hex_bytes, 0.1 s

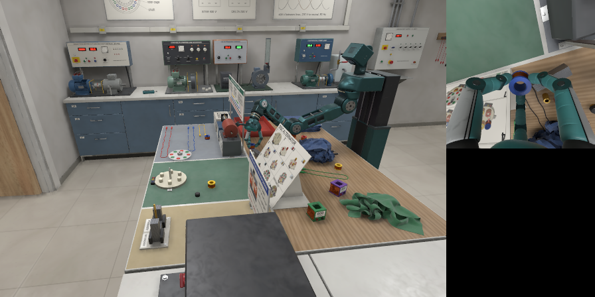R 166 632 1400, -3 100 -8, 66 8 74, 34, tips 0 -26 152, 21 12 152, -22 13 152. Base. Camera 752, 0 42 91, 100 1 0

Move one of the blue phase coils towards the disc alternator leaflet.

86377F89B7C47F68C5DFD800800800800800800800800800800800800
